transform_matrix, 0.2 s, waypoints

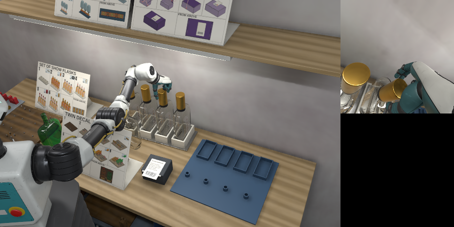R 680 -472 296, 0 0 -100, 75 -66 0, 61, tips 15 8 124, 23 84 125, 6 84 125, -10 42 60, -22 41 54. Base. Camera -698 -555 1328, 76 3 -65, -3 -100 -8
matrix: 0.664 0.748 -0.001 0.680 0.748 -0.664 0.001 -0.472 0.000 -0.001 -1.000 0.296; gripper: 0.061; thumb: 0.015 0.008 0.124; index: 0.023 0.084 0.125; middle: 0.006 0.084 0.125; ring: -0.010 0.042 0.060; little: -0.022 0.041 0.054
base: 0.000 0.000 0.000

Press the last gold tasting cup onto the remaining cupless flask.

matrix: 0.667 0.745 -0.002 0.680 0.745 -0.667 0.002 -0.473 0.000 -0.003 -1.000 0.299; gripper: 0.062; thumb: 0.015 0.004 0.124; index: 0.023 0.089 0.125; middle: 0.006 0.090 0.125; ring: -0.010 0.040 0.064; little: -0.021 0.040 0.058
